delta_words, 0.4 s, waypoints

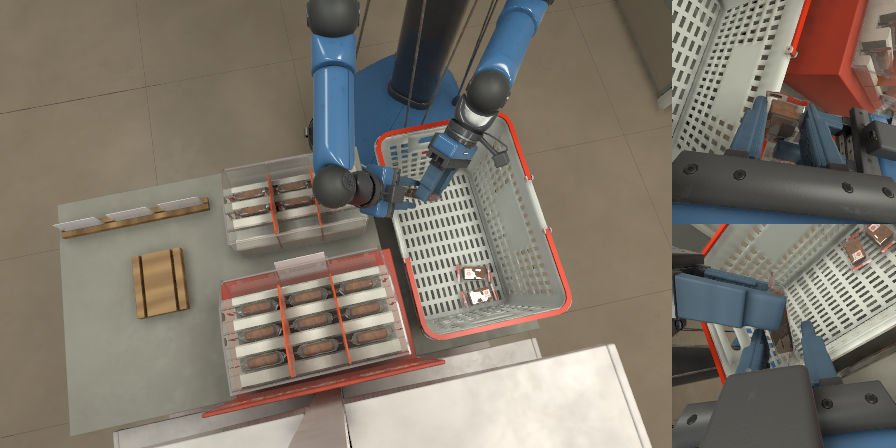R 151 911 316, 70 69 18, -15 40 -91, 36. L 188 895 312, -40 63 -66, -65 -71 -29, 35. Base. Camera 1210, 0 96 27, 100 0 0

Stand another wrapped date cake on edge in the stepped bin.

R right 0 tipaway 0 close 20 L right 0 close 1 B500500500
